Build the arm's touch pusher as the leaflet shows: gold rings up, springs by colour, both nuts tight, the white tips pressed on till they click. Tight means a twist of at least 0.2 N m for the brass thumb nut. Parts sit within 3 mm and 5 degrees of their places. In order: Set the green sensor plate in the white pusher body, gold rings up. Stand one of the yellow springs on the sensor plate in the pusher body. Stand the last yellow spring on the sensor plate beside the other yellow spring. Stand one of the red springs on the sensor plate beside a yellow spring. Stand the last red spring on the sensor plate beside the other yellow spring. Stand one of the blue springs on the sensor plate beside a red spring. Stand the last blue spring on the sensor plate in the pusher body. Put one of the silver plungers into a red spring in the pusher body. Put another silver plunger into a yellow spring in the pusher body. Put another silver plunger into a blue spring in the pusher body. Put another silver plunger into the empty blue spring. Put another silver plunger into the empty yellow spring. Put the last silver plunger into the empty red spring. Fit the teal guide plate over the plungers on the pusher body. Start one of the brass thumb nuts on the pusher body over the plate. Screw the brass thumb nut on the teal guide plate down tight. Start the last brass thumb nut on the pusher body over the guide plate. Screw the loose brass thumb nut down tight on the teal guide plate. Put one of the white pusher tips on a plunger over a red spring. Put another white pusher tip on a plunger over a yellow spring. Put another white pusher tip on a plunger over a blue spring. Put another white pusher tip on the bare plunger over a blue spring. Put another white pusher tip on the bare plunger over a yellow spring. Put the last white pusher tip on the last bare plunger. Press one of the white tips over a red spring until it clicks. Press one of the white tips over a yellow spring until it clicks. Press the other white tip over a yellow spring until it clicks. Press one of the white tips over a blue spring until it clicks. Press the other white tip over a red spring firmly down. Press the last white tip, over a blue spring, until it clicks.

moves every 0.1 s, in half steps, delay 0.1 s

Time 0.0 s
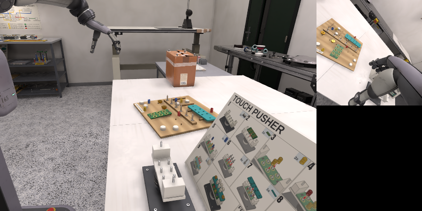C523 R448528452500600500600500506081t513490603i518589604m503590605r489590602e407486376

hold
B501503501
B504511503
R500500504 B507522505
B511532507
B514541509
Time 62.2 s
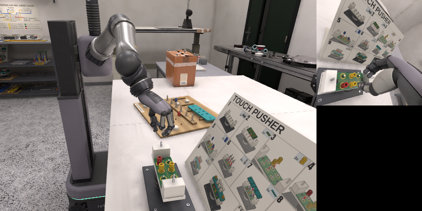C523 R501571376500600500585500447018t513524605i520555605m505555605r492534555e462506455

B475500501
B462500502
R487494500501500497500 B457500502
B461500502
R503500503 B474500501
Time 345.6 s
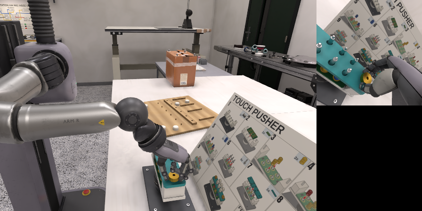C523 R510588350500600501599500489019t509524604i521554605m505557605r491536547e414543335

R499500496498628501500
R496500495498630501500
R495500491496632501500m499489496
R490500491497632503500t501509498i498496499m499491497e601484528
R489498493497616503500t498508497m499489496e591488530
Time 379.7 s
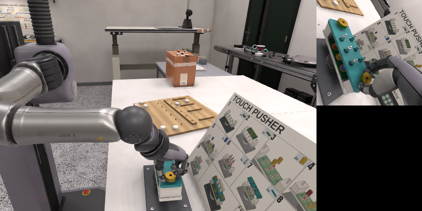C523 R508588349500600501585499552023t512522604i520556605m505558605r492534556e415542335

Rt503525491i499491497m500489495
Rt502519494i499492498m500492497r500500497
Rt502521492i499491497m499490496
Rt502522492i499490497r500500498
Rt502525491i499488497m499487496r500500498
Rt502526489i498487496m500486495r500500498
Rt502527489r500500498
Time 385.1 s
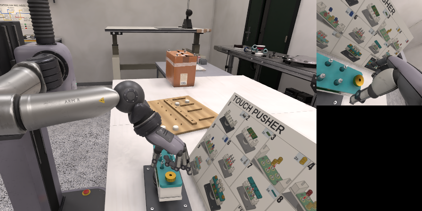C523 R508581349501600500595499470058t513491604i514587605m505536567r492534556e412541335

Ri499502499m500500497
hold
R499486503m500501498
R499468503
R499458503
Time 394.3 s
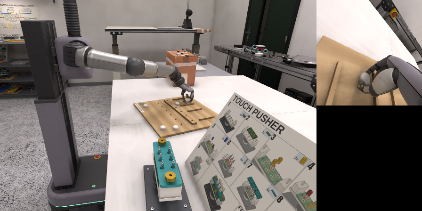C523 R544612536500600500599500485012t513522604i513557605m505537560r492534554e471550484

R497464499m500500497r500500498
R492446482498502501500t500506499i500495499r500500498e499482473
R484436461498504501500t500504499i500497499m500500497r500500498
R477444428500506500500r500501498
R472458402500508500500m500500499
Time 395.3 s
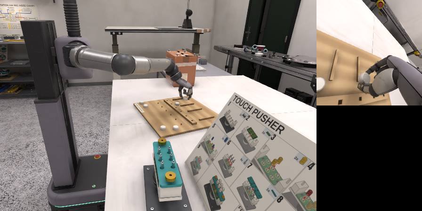C523 R534595500500600501597500475012t513522605i513557605m505537555r492535549e461542452

R465478381500510500500i501494499
R467476380498510501500t500504499i500496499
R467476380498510501500i500496499m500500501r500499501
R467476380498510501500m500499502r500499502
R465478381500512500500
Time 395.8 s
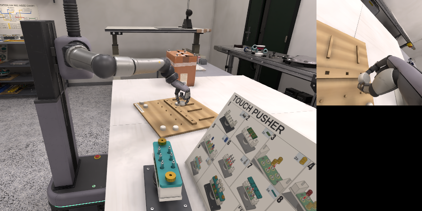C523 R528591475501600500595499468013t513522604i513558605m505537555r492535549e446540436

R465478381500512500500
R467476380500510500500
R467476380500510500500
R467476380500510500500
R465478381500510500500
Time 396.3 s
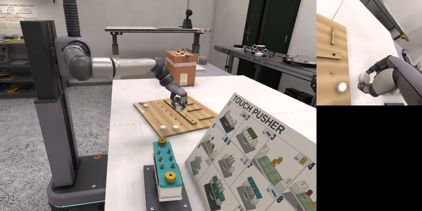C523 R520586448501600501592499460012t513522604i513558605m505537556r492535550e429539426

R467476380498512501500
R467476380498512501500
R467476380500512500500
R467478380500510500500
R467478380500510500500e463500492
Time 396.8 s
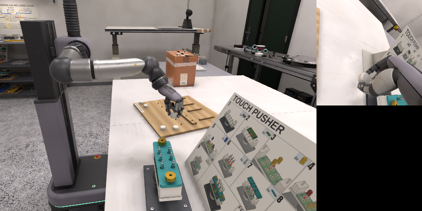C523 R513581420501600501588500452012t513522604i513558605m505537556r492535550e417541422

R467476382498510501500t500506499i501494499e472498493
R465476383498510501500i501493499e479498495
R465478383500510500500t500507498i501492498m500501499r500501499e486500496
R467478380500512500500t500508498m500501498r500501498e496498499
R469478386500512500500i501492498
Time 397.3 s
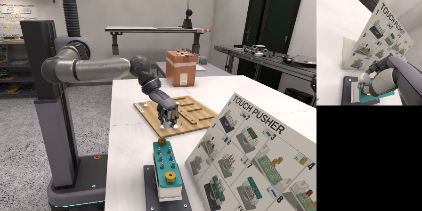C523 R506577393501600501584500446012t513522604i513557605m505537555r492536549e412540421

R473482397498510501500m500500498r500500498
R479498422t501508498
R484514448497504499500
R491516475
R497508491t501505499i501495499
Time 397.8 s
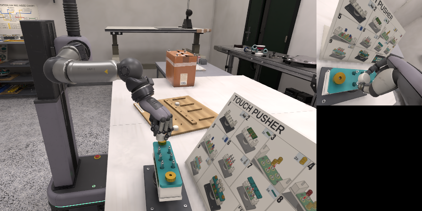C523 R501577376501600500581500441012t512522604i513557605m505537553r492536547e414540421

Rt501504499i500497499m500500502r500500502
Rm500500503
Rr500499503
Rm500500502
hold
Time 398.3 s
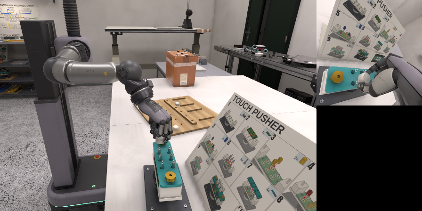C523 R501577376501600500581499441013t513522604i513558605m505537556r492535550e414540421

R501498504
R502498506
hold
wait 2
R496506499t500503500
R493514498
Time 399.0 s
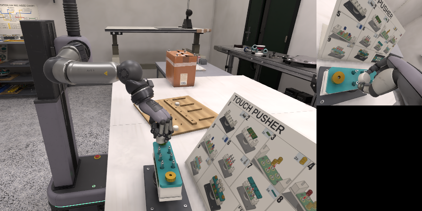C523 R502577376501600500581499441013t513522604i513558605m505537556r492535550e414540421

R493520498
R496520501
R498522501
R499520503
R499514503
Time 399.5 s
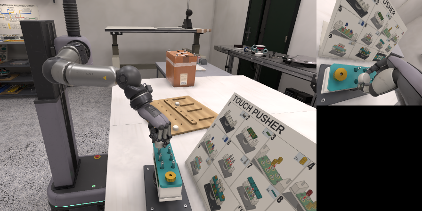C523 R501582376501600500581499441013t513522605i513558605m505537556r492535550e413541421

hold
hold
Rt500505499i501495500
R500500500
Rt500506499i501493499
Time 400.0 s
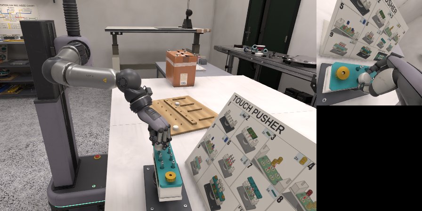C523 R501583376501600500581499441013t513522605i513558605m505537556r492535550e413541421

R501500502t500507498m500500499r500501499
Rt500505499i501494499
Rt500502500i500498500r500500499
Rt500499500i500501500m500500501r500499501
Rt500498500i500502500m500500501
Rt500496500i500504500
Rt500497500i500503500
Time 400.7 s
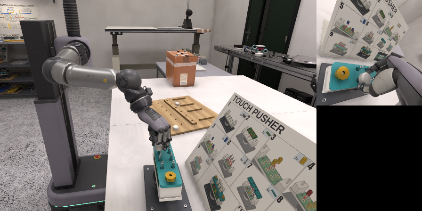C523 R501583376501600500581499441015t513521605i513559606m505537556r492534550e413541421

Ri500501500m500500502r500500502
Rm500499504r500500503
Rt500499500m500499504r500499504
Rm500500503
R501496502m500500502
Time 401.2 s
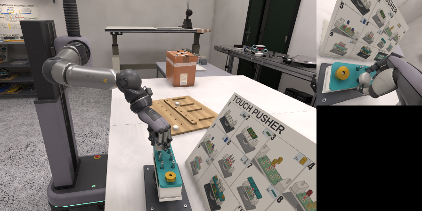C523 R501583376501600500581499441018t512518605i513561606m505536561r492534554e413541421

R501482502r500500501
R500466506m500500501
R502454525500504500500
R506452549500508500500
R513470580501512502500
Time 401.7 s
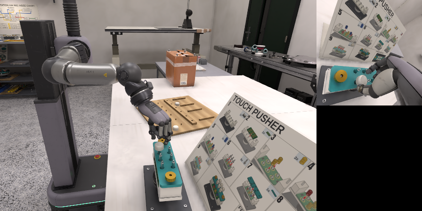C523 R501577379501600500580499440019t512518605i513561606m505536562r492534555e413540421

R520494605501514502500
R523512619500516500500
R524518623500516500500
R523518626500518500500
R523518626502518499500
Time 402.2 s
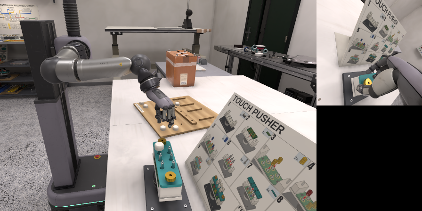C523 R506578405501600500572499430019t512518605i513561606m505536562r492534555e413540421

R523520626502518499500
R522520624500516500500
R522518624500516500500
R522518624501516502500
R522518624503518501500
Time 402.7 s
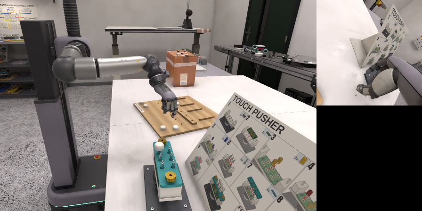C523 R511583432501600500562500421019t512518605i513561606m505536562r492534555e424539424

R523520626500518500500
R523520626500518500500
R522518624500518500500e589508547
R522518624500518500500e587512554
R522520624500516500500e586512565
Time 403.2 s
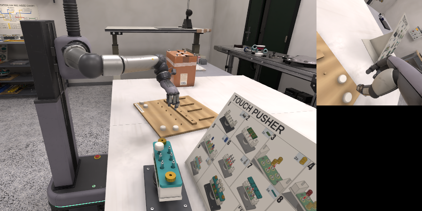C523 R516587460501600500550500413019t512518605i513561606m505536562r492534555e443539434

R522518624500516500500e583508575
R522518624500516500500e580512582
R520518624500518500500e577512592
R520520624500518500500e570498598
R520518624502516499500
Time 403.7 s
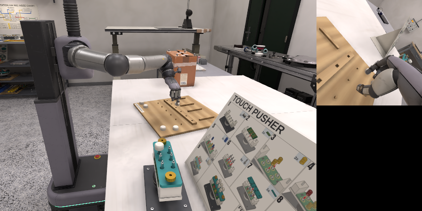C523 R521592488500600500538500407019t512518605i513561606m505536562r492534555e462541453

R522516624502516499500
R520518624500516500500
R519518622500518500500
R520518618499516498500
R519518608499514498500
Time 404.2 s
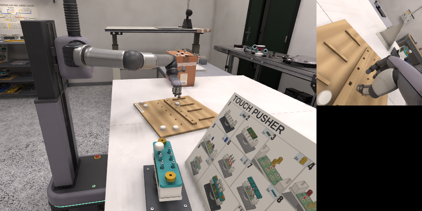C523 R526596515500600500525500403019t512518605i513561606m505536562r492534555e472542481

R513526580499510498500
R505530551502506499500
R502524525502504499500e500472542
Re500464525
hold
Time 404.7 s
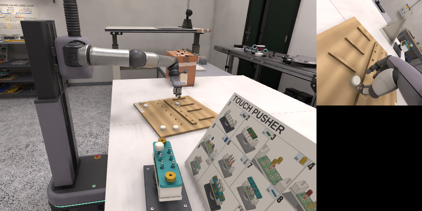C523 R528602527500600500520500402019t512518605i513561606m505536562r492534555e472541497

hold
hold
R496520495t500497500i500502500
R495542491
R495554491t500498500
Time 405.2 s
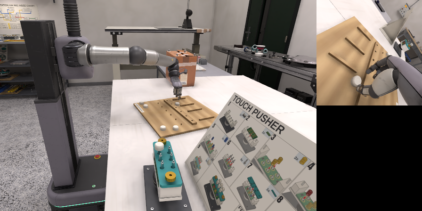C523 R528605526500600501520500402021t512516605i513563606m505536562r492534555e472541497

R498550494
R497532499
hold
hold
hold
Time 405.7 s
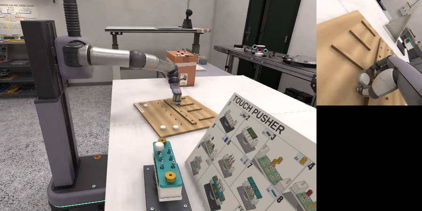C523 R527612525500600501520500402022t512515605i513563606m505536562r492534555e472544497

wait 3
R496498499
hold
R497498499
hold
hold
R499498503t500506500i499494500
hold
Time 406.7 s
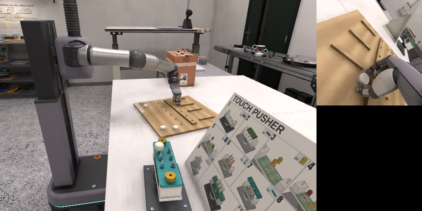C523 R527612525500600501520500402022t512515605i513563606m505536562r492534555e472544497

R499498504i500494500
Rt500505500i500493500
Rt500505500i500495500
Rt501503499i501495499
Rt501507498i502491497m500500498r500500498
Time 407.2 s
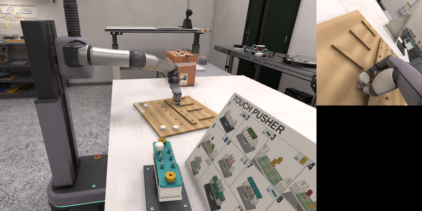C523 R527612525500600501520500402013t512521605i512557606m505536562r492534555e472544498

Rt501508498i502490497m500500497
Rt500511497i501490497r500500497
Ri501491498m500500497
Rt501510498r500500498
Rm500500497r500500498
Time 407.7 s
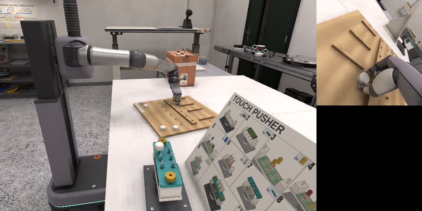C523 R527612526500600501520501402012t512522604i513556606m505537558r492534552e472544498

hold
R498496501m500500497r500500498
R497484499e501500491
R496466495498498501500m500500498r500501498
R497446478
R499432460500494500500
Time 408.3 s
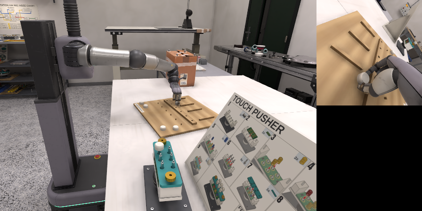C523 R527609525500600500521500402012t513522604i513556606m506537554r492534549e472542495

R498438429500490500500m500501499r500501499
R499452401500488500500e492464397
R500464384500486500500e481472386
R500466379500484500500e474474388
R500466379500484500500e464476392
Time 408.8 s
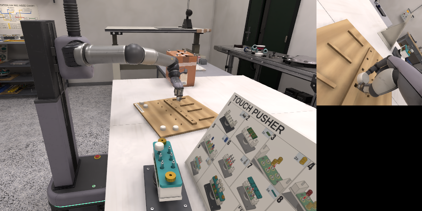C523 R528597506500600500529500404012t513522604i513556606m506538553r492535548e470534472

R499468382500484500500
R499468382500484500500r500501499
R498468380498484501500
R496468381498486501500
R494470379500486500500e440500419
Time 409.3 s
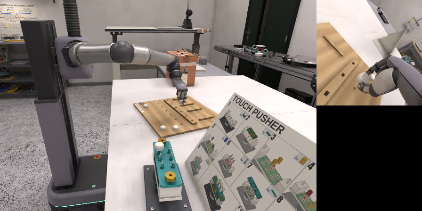C523 R528590478500600500541500409012t513522604i513556606m506538553r492536547e459529451

R492470380500484500500e438504424
R488472379500484500500e433508428
R486472380499484498500e433508436
R482476381499484498500e430518440
R479476380497484499500
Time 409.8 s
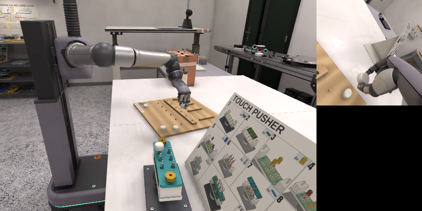C523 R526584451500600501552500414012t513522604i513556606m506538553r492536547e444531435

R476476381498484501500
R472478383500484500500
R470480383500484500500
R465482383499484498500
R463482382499484498500
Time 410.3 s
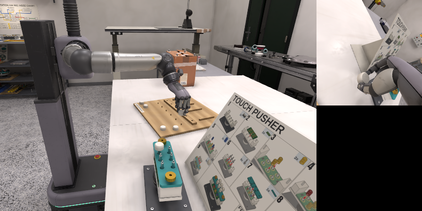C523 R521580424500600501562500422012t513522604i513556606m506538553r492536547e430536426

R461482382500484500500
R460484385498484501500
R458486385498484501500
R456486386497484499500
R456486386500484500500
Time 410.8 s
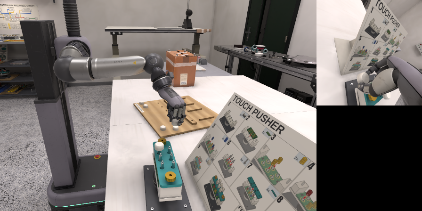C523 R512577397500600500572500430012t513522604i513556606m506538553r492536547e420541423

R456484386500484500500
R458486392500484500500
R461490401497486499500
R470504426497490499500
R481516452497492499500
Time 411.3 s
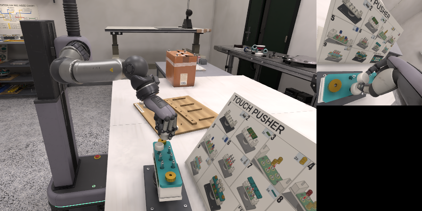C523 R503574372501600501579500439012t513522604i513556606m506538553r492536547e420540423

R490518478498496501500
hold
hold
hold
hold
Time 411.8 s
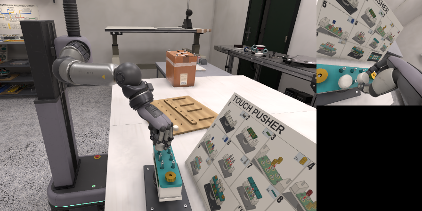C523 R502577367501600500581500441012t513522604i513556606m506538553r492536547e421540423

hold
R501498504
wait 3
R499506503
R498514501t502509498
R498520501
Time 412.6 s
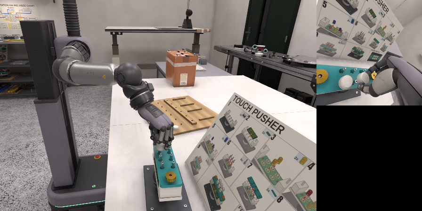C523 R502578368501600500581500441012t513522604i513556606m506538553r492536547e421540423

R498522501
R499522503
R499520503
hold
R499508503
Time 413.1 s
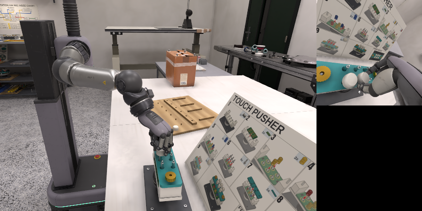C523 R502582367501600500581500441012t514521605i513555606m506538553r492536547e421540423

hold
hold
Rt500507498i500493498
Rt500502500i500498500
Rt500499500i500501500
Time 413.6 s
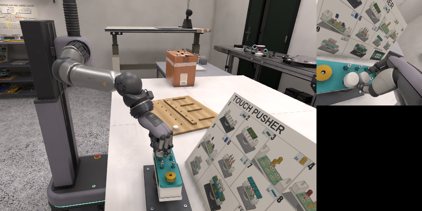C523 R502583367501600500581500441013t514521604i512555606m506538553r492536547e421540423

Rt500498500i500502500
Rt500497500i500503500
Rt500496500i500504500
Rt500497500i500504500m500500501r500499501
Rt500499500m500499505r500499504
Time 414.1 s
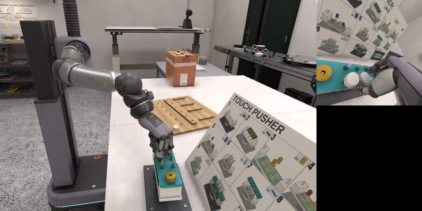C523 R502583367500600500581500441019t513517605i512560606m506538553r492536547e421540423

Rm500499506r500498505
Rt499501500m500499506r500498506
Ri500499500m500500504r500499504
Rm500500503r500500503
R499492503r500500502
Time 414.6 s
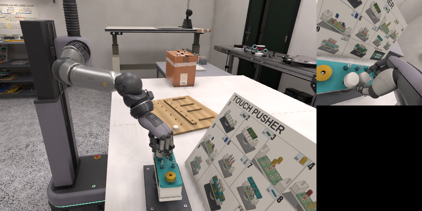C523 R502583367501600500581500441019t513517605i512562606m506536561r492534554e421540423

R499468503
R499444503
R499434503
R499442503
R499462503
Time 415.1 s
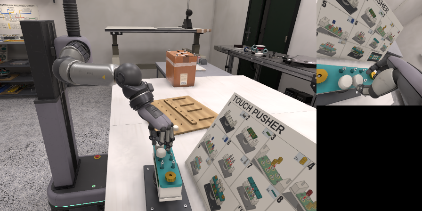C523 R502574367501600500581499441019t513517605i512561606m506536562r492534555e422539423

hold
hold
hold
hold
R499498504 B494494500
B484483500
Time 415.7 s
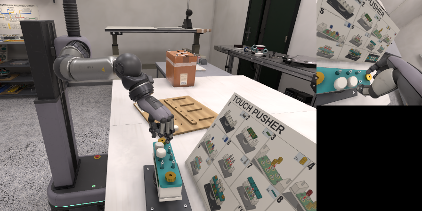C523 R502571367501600500581500441019t513517605i512561606m506536562r492534555e421538422

R495500498502500499500 B474472501
B467464501
B463461500
B463461500
B468465500
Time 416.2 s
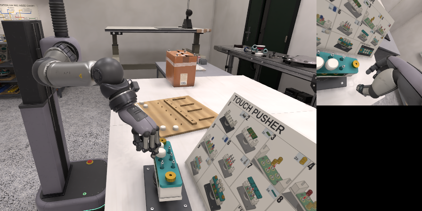C523 R489572347500600501581500441019t513517605i512561606m506536562r492534555e408538401

B475472500
B484483500
hold
hold
hold
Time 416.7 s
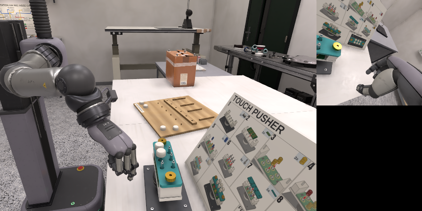C523 R482571335501600501581500441019t513517605i512561606m506536562r492534555e402538391

hold
hold
hold
hold
R502502542
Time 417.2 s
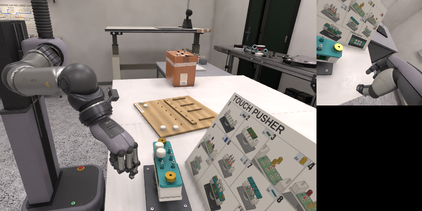C523 R482571335501600501581500441019t513517605i512561606m506536562r492534555e403538391

R504508579t500498500i500503500
R507512612
R510514626500502500500t500498500
R510516632
R511516634
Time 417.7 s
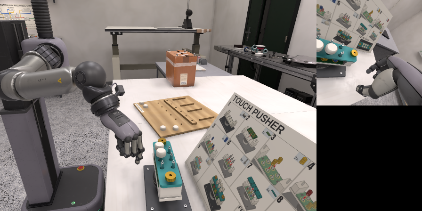C523 R484574355501600500581500441022t512516605i512564606m506536562r492534555e393545389

R512518633
R514518633500502500500
R521520633
R526522631
R532524629
